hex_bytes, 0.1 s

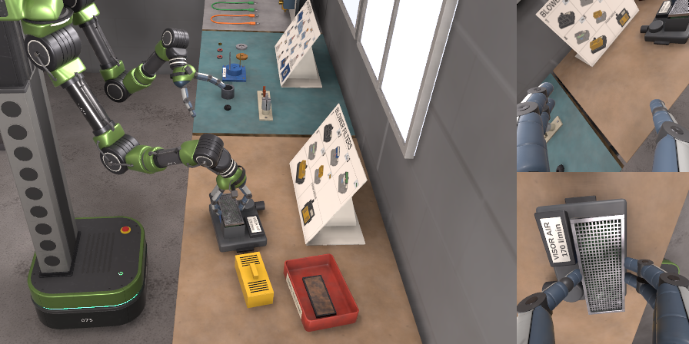R -33 1132 1255, -2 100 -2, -97 -3 -25, 53, tips 0 -35 145, 12 35 146, -12 34 146. L -134 998 1678, 73 62 -29, -64 47 -61, 126, tips 0 75 145, 12 -74 147, -12 -74 147. Base. Camera 2077, 3 62 79, 100 -5 0

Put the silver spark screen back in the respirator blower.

8017FF81E800800800B24800800800800800800800800800800800800800800800000800800800800800800800800800800800800
